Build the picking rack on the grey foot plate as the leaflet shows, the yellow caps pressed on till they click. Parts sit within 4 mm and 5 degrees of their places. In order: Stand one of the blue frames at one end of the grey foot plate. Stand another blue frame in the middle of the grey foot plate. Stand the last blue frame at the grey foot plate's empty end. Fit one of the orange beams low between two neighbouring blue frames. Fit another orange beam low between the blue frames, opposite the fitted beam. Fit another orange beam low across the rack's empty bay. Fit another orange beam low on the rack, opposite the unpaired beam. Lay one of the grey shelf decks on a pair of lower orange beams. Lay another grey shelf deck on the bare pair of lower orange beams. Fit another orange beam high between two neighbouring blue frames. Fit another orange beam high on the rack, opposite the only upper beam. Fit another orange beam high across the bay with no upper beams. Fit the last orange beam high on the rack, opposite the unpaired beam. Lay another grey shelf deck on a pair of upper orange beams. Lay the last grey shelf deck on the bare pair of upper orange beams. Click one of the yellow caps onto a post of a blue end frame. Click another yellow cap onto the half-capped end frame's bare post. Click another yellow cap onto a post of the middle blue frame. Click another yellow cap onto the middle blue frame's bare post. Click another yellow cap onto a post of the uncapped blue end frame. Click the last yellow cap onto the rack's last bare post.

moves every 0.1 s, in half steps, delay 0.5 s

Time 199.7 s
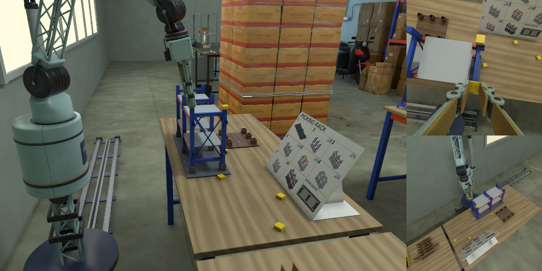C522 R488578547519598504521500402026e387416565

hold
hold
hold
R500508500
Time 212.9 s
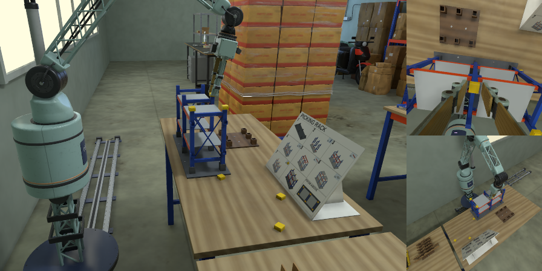C522 R514581609478598495521500402040e430441597

R553548413501490492500
R553556415501490490500
R549560418501490490500
R547560418501490488500
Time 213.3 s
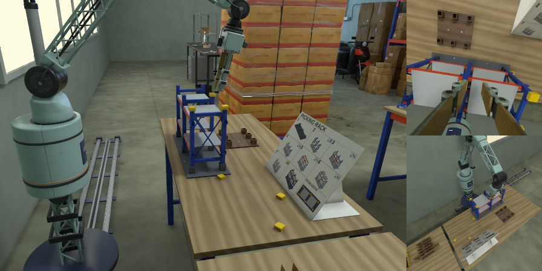C522 R522575599478598496524501403040e434443592

R545564418503490488500
R544564420501490488500
R545566418501490488500
R545566420501490488500
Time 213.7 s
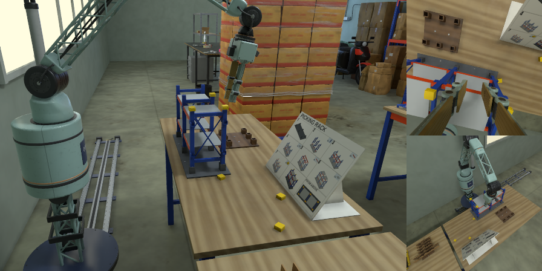C522 R534585581481598497530503405040e443451582

R545566420501490488500
R544566420501490488500
R543566420501490488500
R543566418499490488500
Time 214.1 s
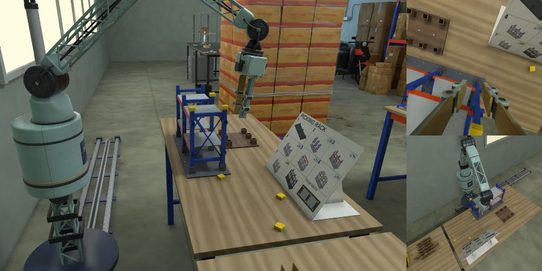C522 R543597564487599498537503407040e450459572

R545568418499492488500
R545566420499492490500
R545566418499490492500
R544568420500490494500
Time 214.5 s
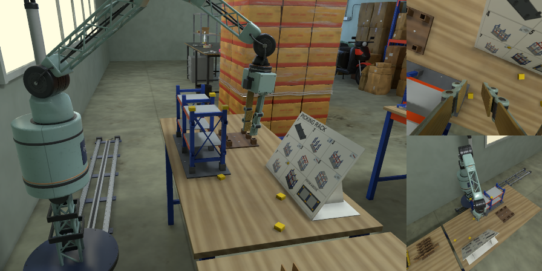C522 R553611547493600500544503410040e457469562

R541566420498490494500
R542564424498490496500
R539558433498492496500
R535552439498494496500
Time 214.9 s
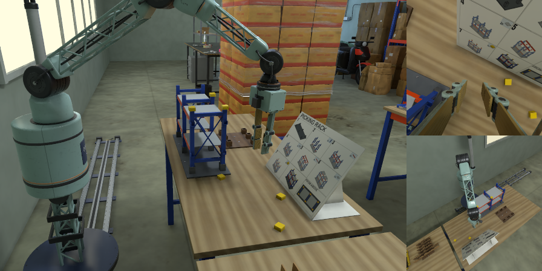C522 R562624530498600501550502413040e464481551

R526540452498494494500
R521532462
R514522475498496496500
R509514485
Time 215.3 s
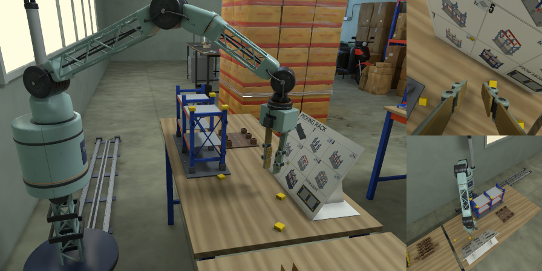C522 R571637514498600501557502418040e471499541

R505506494
hold
R500502500
hold
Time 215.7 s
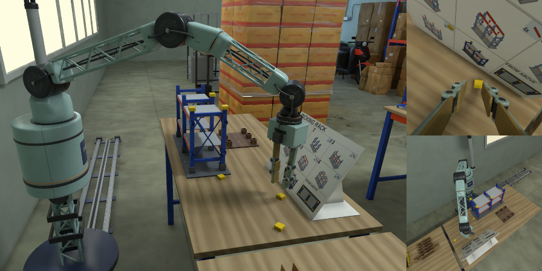C522 R577646503499600501560501420040e475513534

R500502500
R500516500
R500530500
R500538500
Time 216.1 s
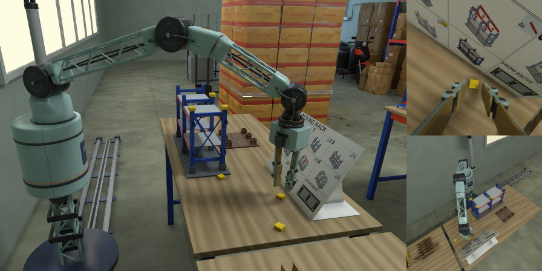C522 R578648501500600500561501421040e476515533

R500538500
R500530500
R500520500
R500510500
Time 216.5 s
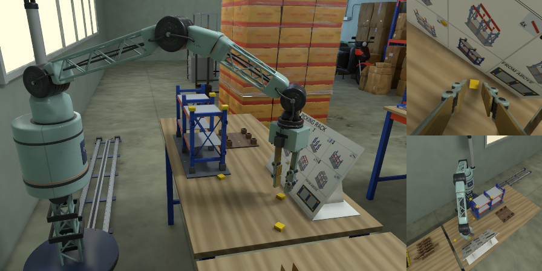C522 R578649501500600500561500421040e476515533

hold
hold
R500500500500500500475
hold
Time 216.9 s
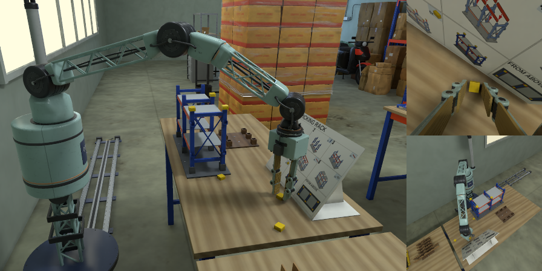C522 R578657501500600500561500421040e477520533

hold
hold
hold
hold
hold
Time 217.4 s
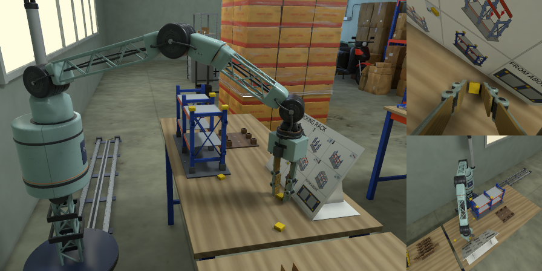C522 R578658501500600500561500421040e477521533

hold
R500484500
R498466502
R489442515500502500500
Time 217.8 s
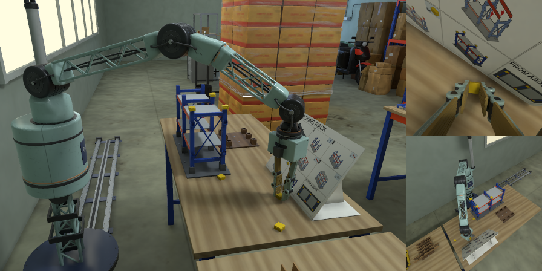C522 R578658501500600500561500421026e477521533

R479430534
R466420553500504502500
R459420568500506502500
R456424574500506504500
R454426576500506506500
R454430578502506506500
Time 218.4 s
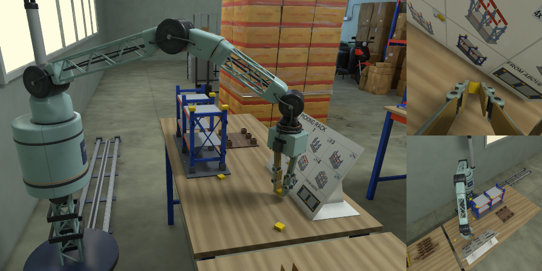C522 R577652502501600500560500420026e476515534

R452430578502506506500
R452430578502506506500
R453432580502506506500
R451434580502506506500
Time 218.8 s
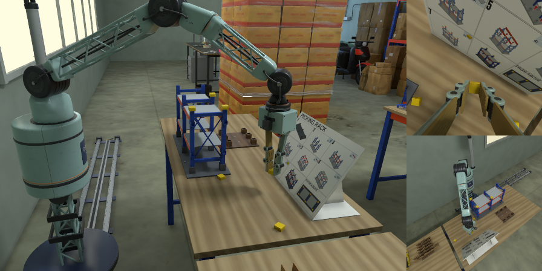C522 R569635515503600499557498418027e468492543

R450434578502506504500
R450434578502506504500
R448434579502506504500
R447436581502508506500
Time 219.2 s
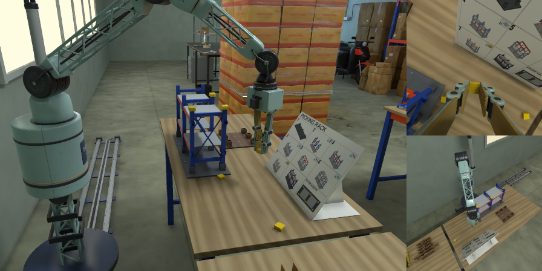C522 R559620531502600499554498416026e459474553

R444438579502508506500
R442442577502508506500
R436444576502508504500
R430446574502510504500
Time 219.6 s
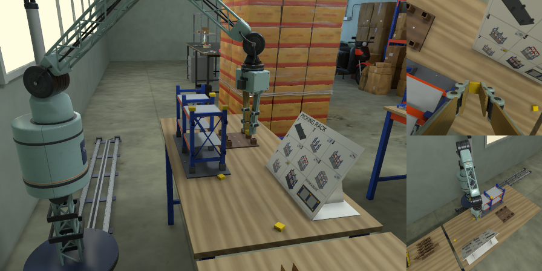C522 R549606548502600499550498413026e448458563

R424452571502510504500
R417458565502512506500
R411464562502512506500
R407468558502512506500
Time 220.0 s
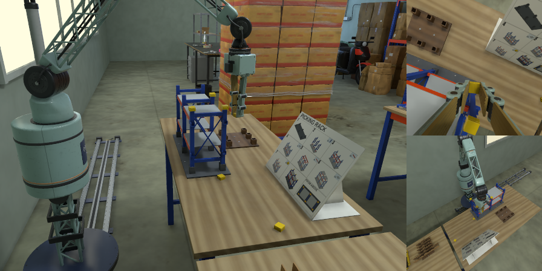C522 R537593565502600499544498410026e436445573

R404474556502512504500
R402482552502512504500
R402490548502512506500
R409496542502510506500
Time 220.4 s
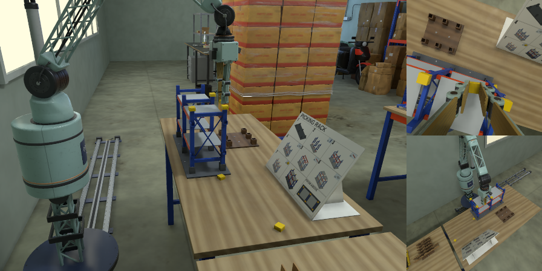C522 R521583580502600499537498407026e421433581

R421502535502508506500
R436506525502506506500
R451508518502504506500
R467506511502504504500
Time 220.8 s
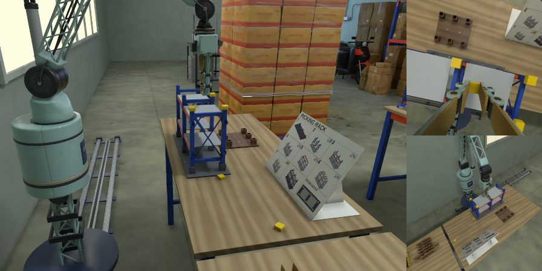C522 R500578592503600499529498404026e403423586

R479504508
hold
hold
hold
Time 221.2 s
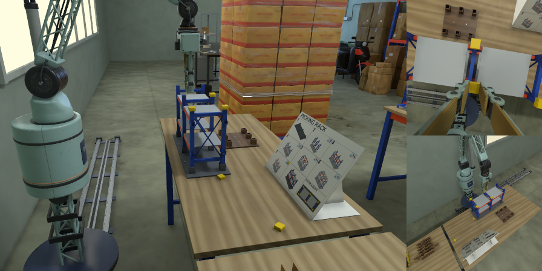C522 R483578599502600499523499403026e392417588

R502508500
R502516500
R502520500
R500520500
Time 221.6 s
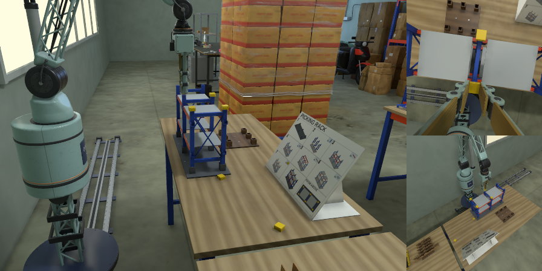C522 R478578601501600500521500402026e389416589

R500520500
R500520500
R500516500
R500518500
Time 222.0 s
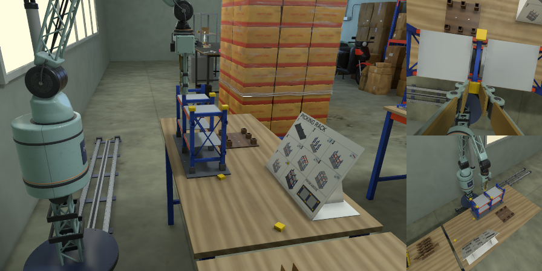C522 R478580601500600500521500402026e391417589

R500520500
R500518500
R500508500
R500498500
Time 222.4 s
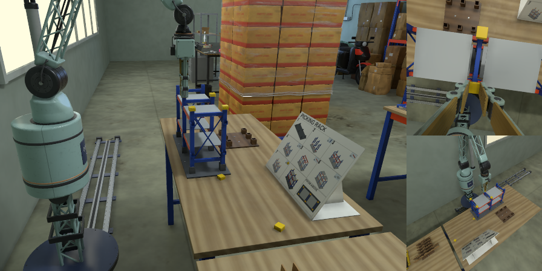C522 R478584601500600500521500402026e393418589

R500496500
hold
hold
R500504500
